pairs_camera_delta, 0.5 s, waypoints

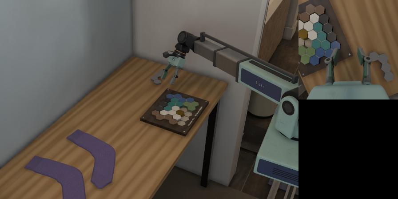R 96 -104 2016, -41 88 23, -64 -45 62, 54. Base. Camera 1194, 0 -81 -59

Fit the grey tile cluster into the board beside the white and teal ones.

position x=-22 y=-23 z=+39 rotation rx=+0.7 ry=+31.6 rz=+20.6
